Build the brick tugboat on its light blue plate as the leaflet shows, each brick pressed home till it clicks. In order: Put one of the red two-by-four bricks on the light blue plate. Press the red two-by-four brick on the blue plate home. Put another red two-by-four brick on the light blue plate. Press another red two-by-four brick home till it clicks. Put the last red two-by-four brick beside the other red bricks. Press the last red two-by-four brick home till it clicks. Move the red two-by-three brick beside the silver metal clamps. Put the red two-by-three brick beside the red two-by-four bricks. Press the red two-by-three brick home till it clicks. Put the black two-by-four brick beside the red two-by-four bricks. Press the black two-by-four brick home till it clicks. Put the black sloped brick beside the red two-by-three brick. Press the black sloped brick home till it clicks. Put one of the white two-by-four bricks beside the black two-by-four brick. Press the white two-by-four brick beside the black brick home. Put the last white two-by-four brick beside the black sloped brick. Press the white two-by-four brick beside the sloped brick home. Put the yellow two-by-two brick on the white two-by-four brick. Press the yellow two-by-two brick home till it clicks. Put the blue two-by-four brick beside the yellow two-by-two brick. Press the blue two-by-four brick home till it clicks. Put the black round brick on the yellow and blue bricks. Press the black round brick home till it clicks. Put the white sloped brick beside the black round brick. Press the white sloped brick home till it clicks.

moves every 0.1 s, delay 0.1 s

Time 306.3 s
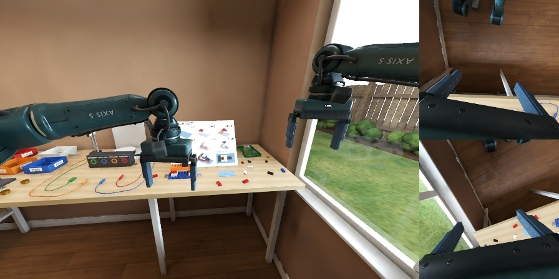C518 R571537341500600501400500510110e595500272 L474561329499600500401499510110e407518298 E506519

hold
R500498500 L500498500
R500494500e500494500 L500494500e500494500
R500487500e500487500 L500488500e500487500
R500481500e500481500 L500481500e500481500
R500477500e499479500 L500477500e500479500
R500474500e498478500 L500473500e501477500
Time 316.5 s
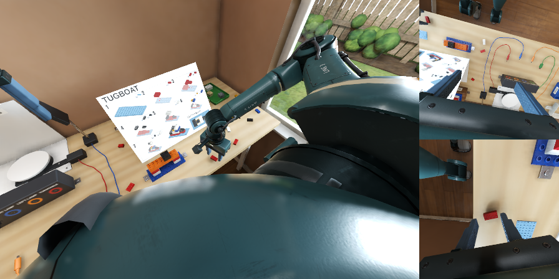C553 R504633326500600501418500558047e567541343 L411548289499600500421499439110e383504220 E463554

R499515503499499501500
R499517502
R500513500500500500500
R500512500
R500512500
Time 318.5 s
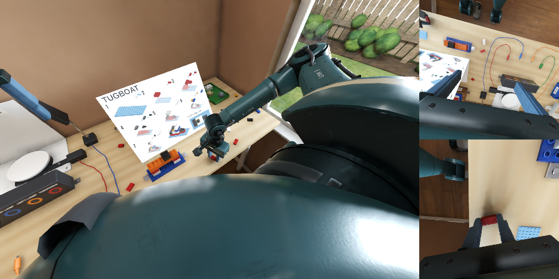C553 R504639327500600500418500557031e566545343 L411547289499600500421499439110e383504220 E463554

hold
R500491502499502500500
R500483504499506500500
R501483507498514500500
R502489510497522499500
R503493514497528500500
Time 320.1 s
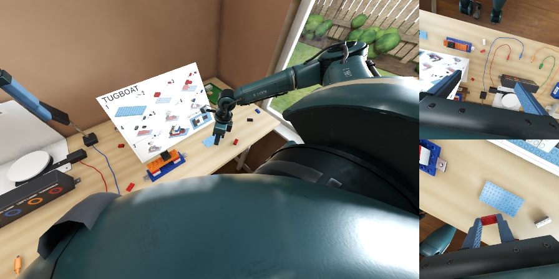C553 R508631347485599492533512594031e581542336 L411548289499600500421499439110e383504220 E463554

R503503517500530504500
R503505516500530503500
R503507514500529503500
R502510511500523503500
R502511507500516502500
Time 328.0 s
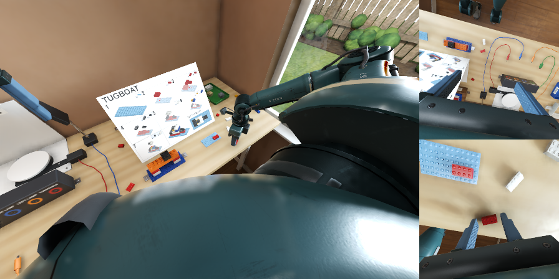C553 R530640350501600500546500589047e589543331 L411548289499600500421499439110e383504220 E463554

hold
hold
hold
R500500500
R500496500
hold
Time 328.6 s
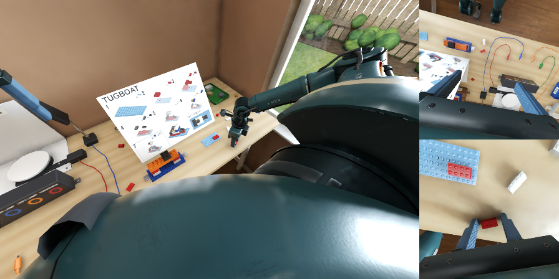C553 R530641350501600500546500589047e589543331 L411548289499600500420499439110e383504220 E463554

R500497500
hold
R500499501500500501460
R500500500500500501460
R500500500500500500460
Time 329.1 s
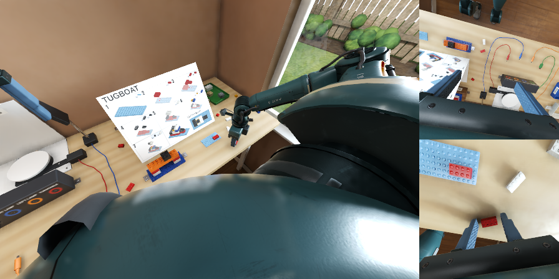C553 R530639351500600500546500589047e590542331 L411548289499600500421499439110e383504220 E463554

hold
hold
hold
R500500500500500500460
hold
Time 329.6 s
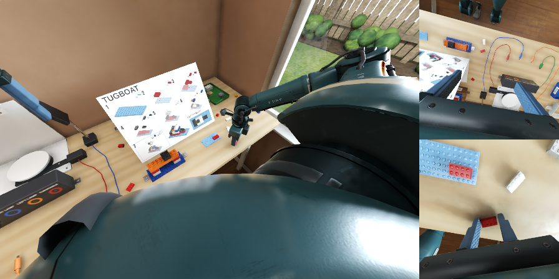C553 R530640351500600500546500589031e589542331 L411548289499600500421499439110e383504220 E463554

hold
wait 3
R496488502499503500500
R489476504497506499500e497494503
R475474510493512498500e483494513
R462481515490518498500e465499523
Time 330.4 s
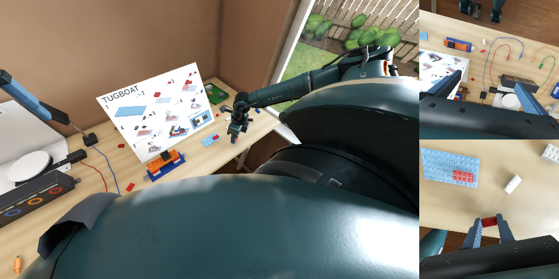C553 R527633352501600497552502586031e587541333 L411548289499600500421499439110e382504220 E463554

R452490519488521498500e455504526
R451499519489521499500e451506524
R461509514491517500500e460510516
R474515510494512501500e471513509
R488513504497506501500e485509504
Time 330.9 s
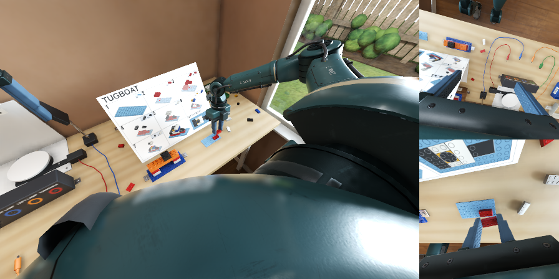C553 R506632360499597478577515562031e566545343 L411548289499600500421499439110e383504220 E463554

hold
hold
hold
hold
hold
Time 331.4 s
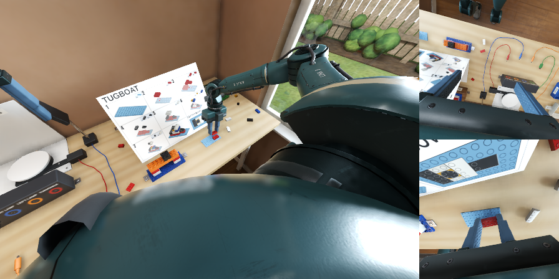C553 R504634361497597476579517559031e564545343 L411548289499600500421499439110e383504220 E463554

R501500500
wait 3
R499501501500499500500
R499503502
R499507502500499500500
R500510501
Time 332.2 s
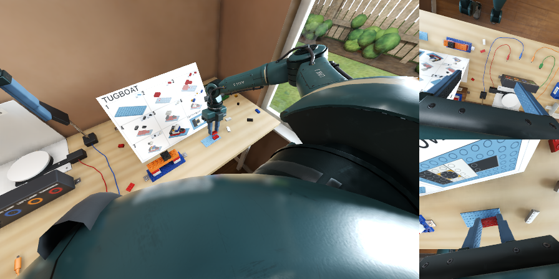C553 R504635361497597476578517560031e564546343 L411548289499600500421499439110e383504220 E463554

R500509500
R500506500
R500503500
R500502500
hold
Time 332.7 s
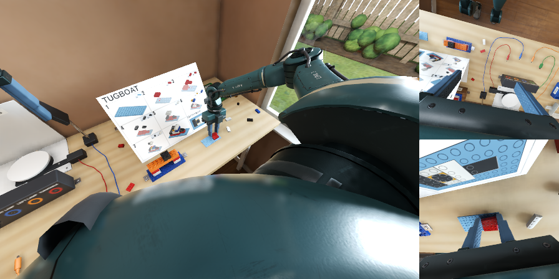C553 R503638361497597476578517561031e563547344 L411548289499600500421499439110e383504220 E463554

hold
R500501500502501500500
R500500500504501499500
R500500499504501499500
R499500497
hold
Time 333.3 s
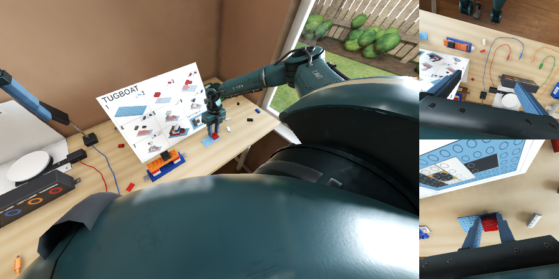C553 R503638361498598481579513560031e564547343 L411548289499600500421499439110e383504220 E463554

R500500498501500500500
R500500498502500501500
R500500498503500502500
R500501499
R500503500
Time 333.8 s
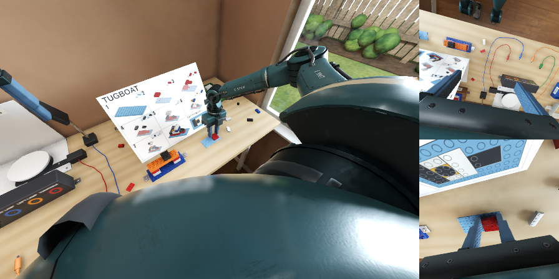C553 R503638360496599484579513561031e565546343 L411548289499600500421499439110e382504220 E463554

R500505499505500499500
R500506499509500498500
R500507498511500498500
R500507499509500498500
R500507499506500499500
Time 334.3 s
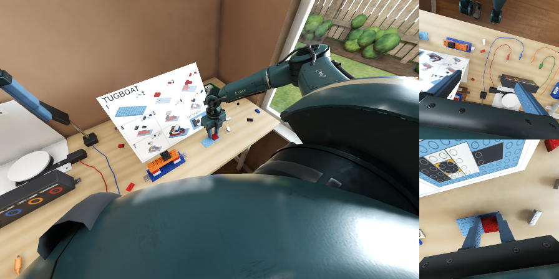C553 R503639360499600498579502561031e566545343 L411548289499600500420499439110e382504220 E463554

R500507499
hold
hold
R500501500
R501496500
hold
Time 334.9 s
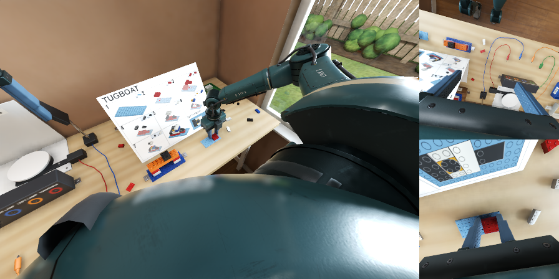C553 R503638360500600500579500561031e566545343 L411548289499600499421499439110e383504220 E463554

R500497500
R500499500
hold
hold
R500504500
R500508500
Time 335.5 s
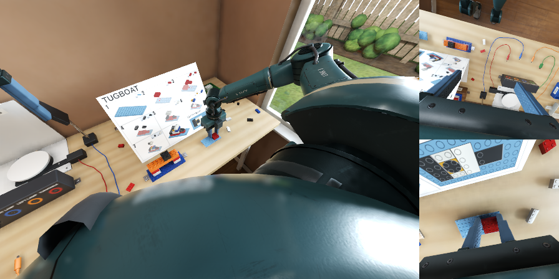C553 R503637360500600500579500561031e566545343 L411548289499600500421499439110e383504220 E463554

R500507500
hold
hold
R500502500500500500510
R500500500
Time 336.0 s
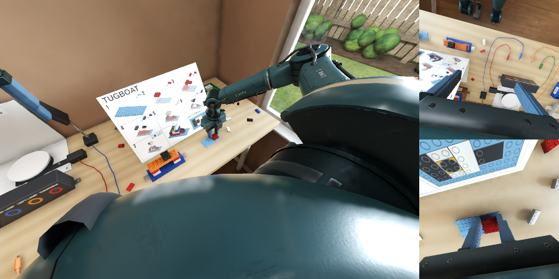C553 R503639360500600500579500561031e566545343 L411548289499600500420499439110e382504220 E463554

hold
R500498500
R501495500
R501491500500501500500
R501492499
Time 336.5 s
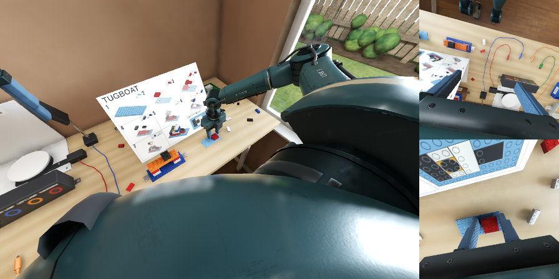C553 R504637360500600500579500561041e567545343 L411548289499600500421499439110e383504220 E463554

R501497498
hold
hold
R500500500500500500472
hold
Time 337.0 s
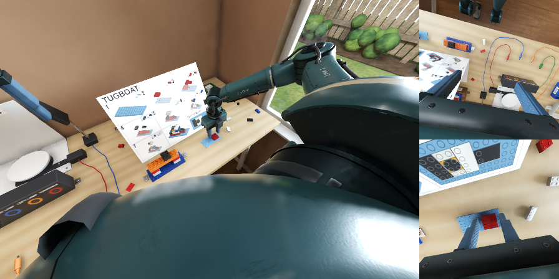C553 R504636359500600500580500561040e568544342 L411548289499600500421499439110e383504220 E463554

hold
hold
hold
hold
R500501500
R500506500
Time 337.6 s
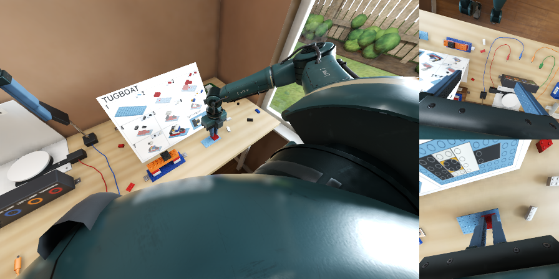C553 R504636359500600500580500561013e568544342 L411548289499600500421499439110e383504220 E463554

R500511500
R500512500501500501500
R501515500501500502500
R501516500499500499500
R501516500497500496500e487502504
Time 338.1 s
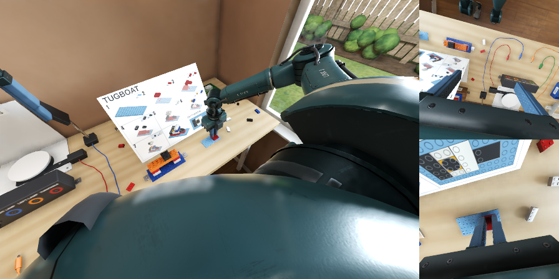C553 R504637360498600502580501561013e567545343 L411548289499600500420499439110e382504221 E463554

Re489504503
R501517499500500500500
R501517499501499502500
hold
hold
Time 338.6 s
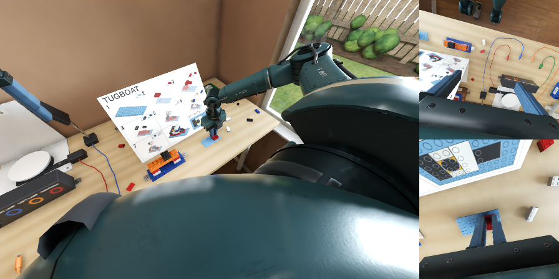C553 R504637360500600501580500561013e566545344 L411548289499600500420499439110e382504221 E463554

R501519499
R501520499
hold
hold
R501510499
R501503499
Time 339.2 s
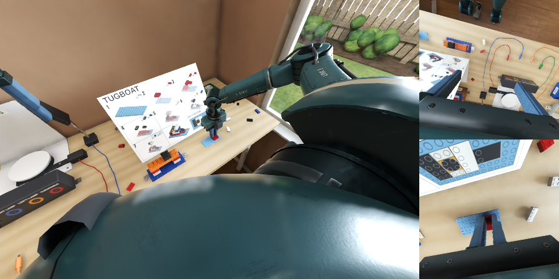C553 R504637360500600501580500561013e566545343 L411548289499600500421499439110e382504221 E463553

R500511499
R500521499500500500500
R501523499
hold
hold
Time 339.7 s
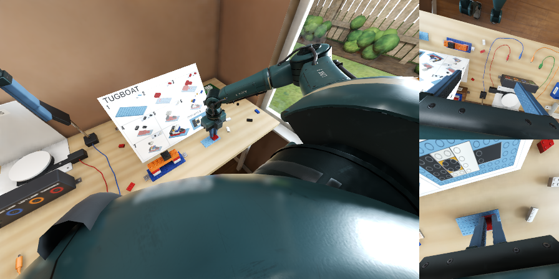C553 R503637361500600501579500561013e566545344 L411548289499600500420499439110e382504221 E463553

hold
R501511499
R502500498
R504492492499499500500
R506485484500498500500
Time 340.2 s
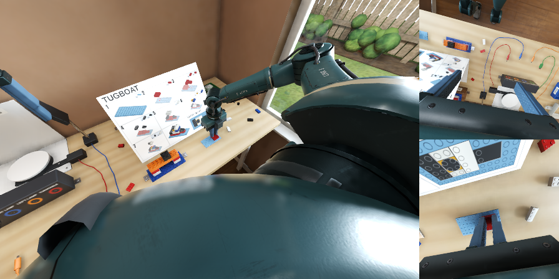C553 R505636358500600500579500561013e568544342 L411548289499600499421499439110e383504219 E463554

R503482470500496500500e511489497
R497485459500495500534
R488489453500494500500
R479492452500493500500
R472495454500492500500
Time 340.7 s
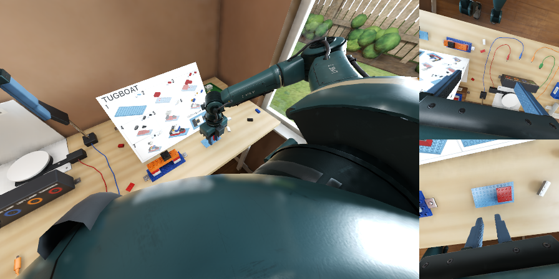C553 R501628338500600501573499568033e569541342 L411547289499600500421499439110e383504220 E463554

R468497457499493500500
R465498459499493500500e456504510
R462498461499493500500
R460499462500493500500
R459501464500493500500
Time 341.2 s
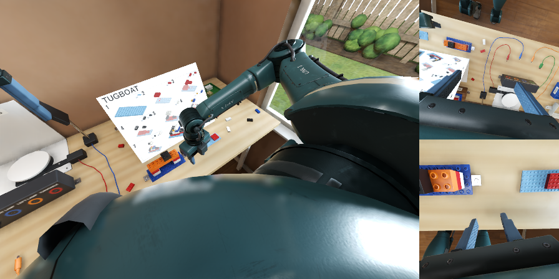C553 R483627317501600500564500577047e546545347 L411548289499600500421499439110e383504220 E463554

R458502466500493501500
R457502468500493501500e446508492
R456502470500493500500e446507488
R454503471500493500500e448506485
R453504473499493500500
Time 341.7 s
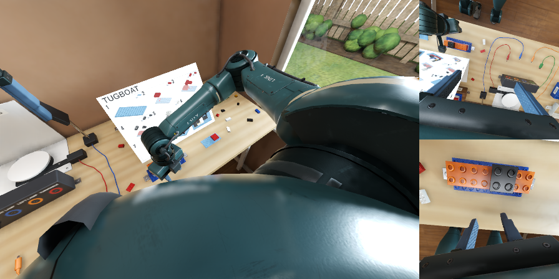C553 R460629300501600500553499585047e517550342 L411548289499600500420499439110e383504220 E463553

R452504476499493501500
R450505480500493501500
R449506483500493501500
R449507491500493501500
R451508499500493500500
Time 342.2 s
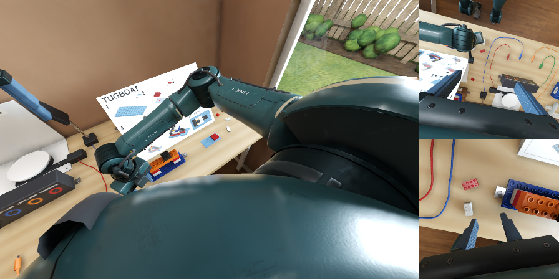C553 R434631290500600500542500591047e495554328 L411548289499600500421499439110e383504220 E463554

R460508508500494500500
R470506513500495501500
R484504512
R495502506
hold
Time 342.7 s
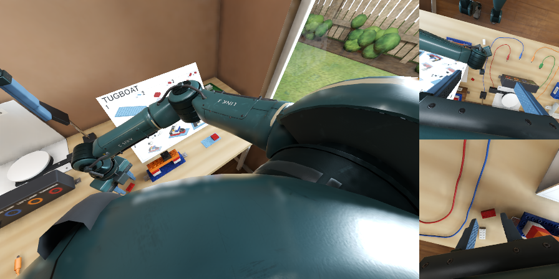C553 R421634294500600500536500593047e487556321 L411548289499600500420499439110e383504220 E463554

hold
R500508499
R500515499
R500520499500499500500
R500518500
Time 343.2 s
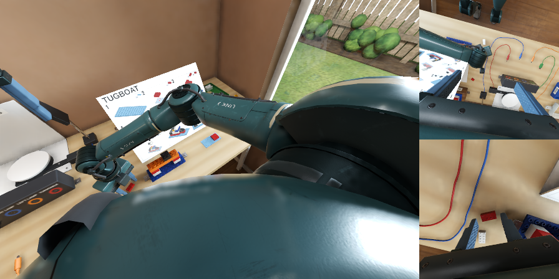C553 R421639294500600500535500594047e487559319 L411548289499600500421499439110e383504220 E463554

R500512500
hold
hold
hold
R501500500
R501496500500500500500
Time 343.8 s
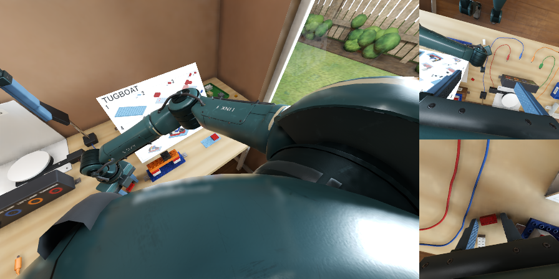C553 R421641294500600500535500594047e487560319 L411548289499600500421499439110e382504220 E463554

R500495500
hold
hold
R500500500500500500460
R500500500500500500460
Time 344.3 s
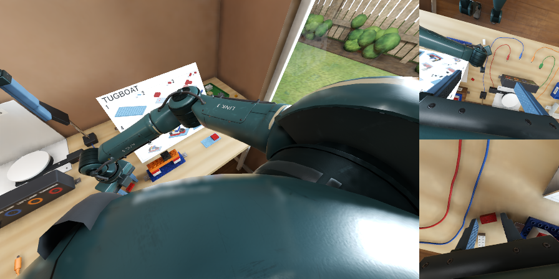C553 R421639294500600500535500594044e487559319 L411548289499600500421499439110e383504220 E463554

R500500500500500500460
R500500500500500500465
hold
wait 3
R497489504500503500500
R495477510501507500500
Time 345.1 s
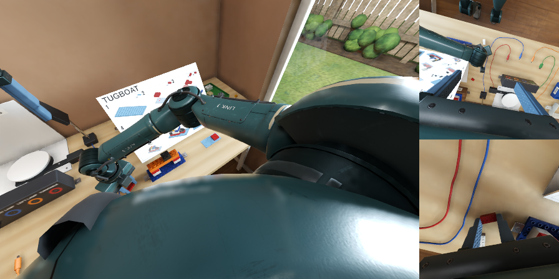C553 R421639294500600500535500594031e487559319 L411548289499600500420499439110e383504220 E463554

R499469522502516501500
R507469532503524501500
R519473539503529500500
R528479540503530500500
R535485541504530499500
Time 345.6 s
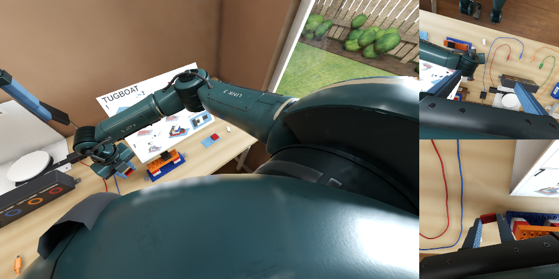C553 R425624308500600505567497574031e496550331 L411548289499600500421499439110e383504220 E463554

R538489539504530499500
R541492538503531499500
R543494537503531498500
R544497536503531498500e537492517
R545499534503530497500e536492514
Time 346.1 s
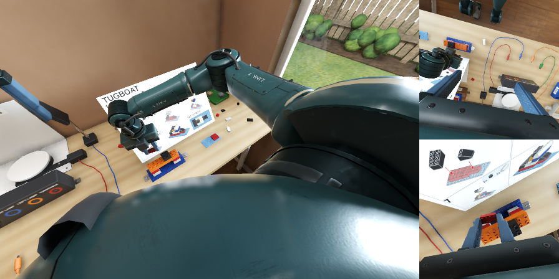C553 R445619328505599509596493528031e515545342 L411548289499600500421499439110e382504220 E463554

R546501533503530497500
R546502531503531497500
R547505530503531497500
R548507528502530496500
R549510525501530496500
